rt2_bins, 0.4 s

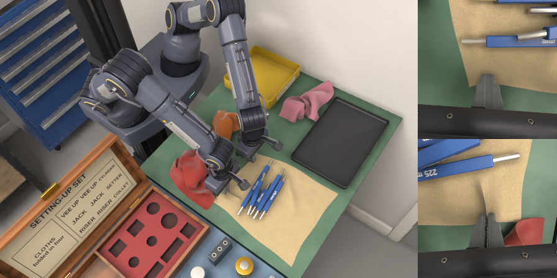R 514 -179 13, 0 0 -100, 0 -100 0, 2. L 520 -35 13, 0 0 -100, 0 -100 0, 0. Camera 889 -548 1091, -41 38 -83, 78 62 -10

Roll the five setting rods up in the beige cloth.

0 128 128 128 128 128 128 255 128 127 131 128 128 128 255
